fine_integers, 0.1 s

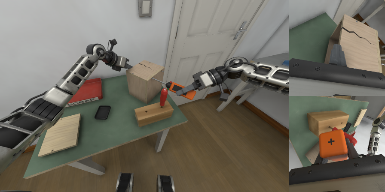R 445 -143 169, -4 80 -60, -64 44 63, 42. L 639 111 181, 54 -55 -64, -56 -80 21, 0. Base. Head 3 46. Camera 121 4 475, 70 3 -72, 5 -100 0
44487,-14277,16918,-9025,24340,12349,4179,63877,11130,18116,24273,-6302,10156,0,0,0,0,489,7982

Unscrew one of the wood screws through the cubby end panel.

44944,-13456,17306,-9088,23987,12323,3180,63191,9637,18005,23942,-6448,9857,0,-8,-5,-1,485,7980
